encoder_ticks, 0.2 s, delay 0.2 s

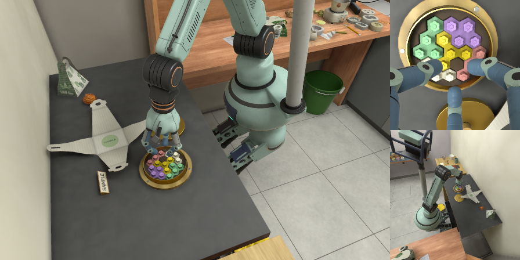R joints -39 18 103 -11 44 99, 379 308 84, 10 6 -99, 59 -80 1, 33, tips 0 -25 146, 21 12 147, -22 12 147. Torso joints 162. Base. Camera 445 844 706, -20 -67 -71, -96 29 0
1604,2248,3225,1923,2552,3175,33,0,-25,146,21,12,147,-22,12,147,162,0,0,2048

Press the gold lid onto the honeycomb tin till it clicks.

1667,2109,3435,1885,2371,3042,33,0,-24,146,21,12,146,-21,12,147,162,0,0,2048
